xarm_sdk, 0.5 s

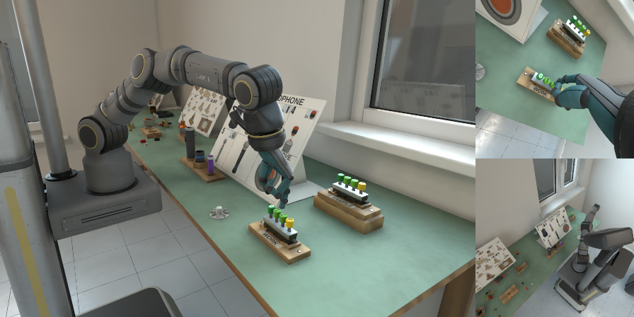R 255 -473 112, -40 13 -91, 87 -27 -42, 0, tips 27 65 79, 24 92 102, 4 34 53. Base. Camera -60 -885 379, 50 80 -33, 84 -54 -1
arm.set_servo_cartesian([255.4, -473.0, 111.7, -154.9, -0.1, 72.8])
arm.set_gripper_position(0)
arm.move_thumb(27.1, 65.4, 79.1)
arm.move_index(24.1, 92.5, 101.8)
arm.move_middle(4.3, 34.1, 53.4)
base.move(0.0, 0.0, 0.0)

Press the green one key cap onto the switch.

arm.set_servo_cartesian([254.6, -453.6, 106.6, -154.9, -0.1, 72.8])
arm.move_thumb(27.0, 65.4, 79.1)
arm.move_index(24.5, 92.9, 101.9)
arm.move_middle(4.3, 34.2, 53.3)
